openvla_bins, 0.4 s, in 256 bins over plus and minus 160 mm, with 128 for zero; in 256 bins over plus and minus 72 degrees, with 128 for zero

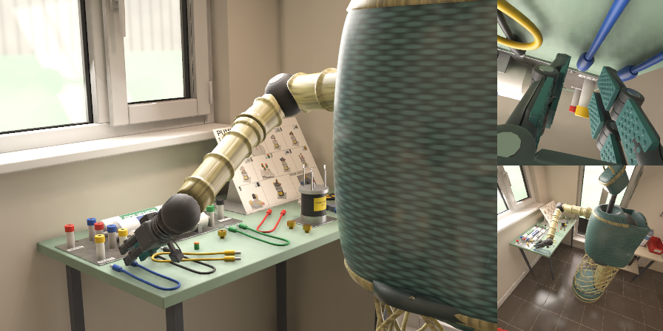R -282 213 1507, -57 47 67, -70 15 -70, 32. Base. Camera 1316, -2 -98 -19

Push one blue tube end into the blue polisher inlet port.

125 134 132 128 128 128 73 128 128 128
